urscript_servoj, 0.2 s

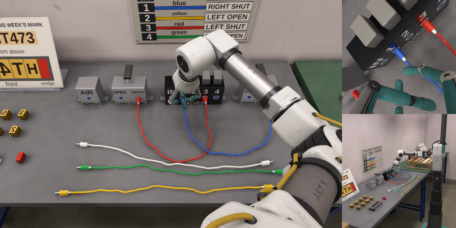R joints 45 53 -44 93 -123 76 20, 625 -289 950, 38 6 -92, -91 -13 -39, 43, tips 0 53 154, 13 7 200, -13 7 199. Torso joints 468. Base. Camera 40 -193 1594, 62 -7 -78, -13 -99 -2
servoj([0.7861, 0.9275, -0.7714, 1.6208, -2.1440, 1.3279, 0.3443])
rq_move(193)
set_thumb([0.000, 0.053, 0.154])
set_index([0.013, 0.007, 0.200])
set_middle([-0.013, 0.007, 0.199])
set_torso([0.468])
set_base([0.000, 0.000, 0.0000])

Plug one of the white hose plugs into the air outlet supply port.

servoj([0.7836, 0.9273, -0.7911, 1.6686, -2.0712, 1.3117, 0.1663])
rq_move(192)
set_thumb([0.000, 0.053, 0.155])
set_base([0.000, 0.000, -0.0002])
